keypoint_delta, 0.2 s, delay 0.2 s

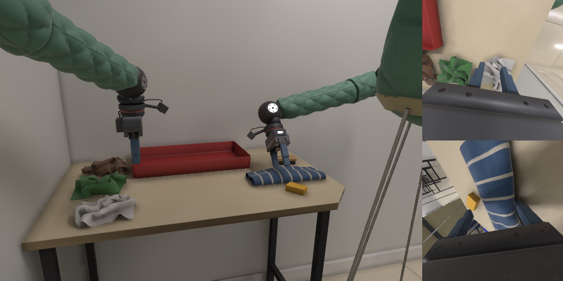R 245 373 962, 13 80 -59, -9 60 80, 92. L -212 275 787, 0 100 0, 21 0 -98, 35. Base. Camera 417, 0 28 96, 100 0 0

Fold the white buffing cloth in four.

R500486504495536513486513569 L500501501 B500500500
